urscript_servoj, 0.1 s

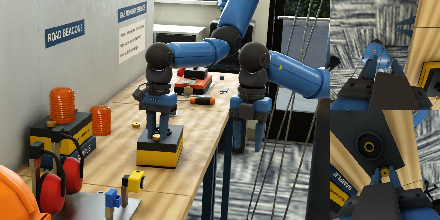R joints -29 29 66 0 -95 166, 542 46 942, 0 0 -100, -69 73 0, 26. L joints 9 -6 119 0 -113 36, 379 264 972, -1 0 -100, 71 -71 0, 43. Torso joints 807. Base. Camera 1061 1412 1426, -35 -90 -27, -93 36 3
servoj([-0.5141, 0.5120, 1.1509, 0.0016, -1.6584, 2.8978]) # right
rq_move(185) # right
servoj([0.1597, -0.1113, 2.0799, 0.0005, -1.9744, 0.6232]) # left
rq_move(139) # left
set_torso([0.807])
set_base([0.000, 0.000, 0.0000])

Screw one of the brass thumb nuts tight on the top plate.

servoj([-0.5123, 0.5111, 1.1514, 0.0017, -1.6581, 2.9078]) # right
rq_move(144) # right
servoj([0.1587, -0.1111, 2.0797, 0.0003, -1.9745, 0.6240]) # left
set_base([0.000, 0.000, -0.0001])
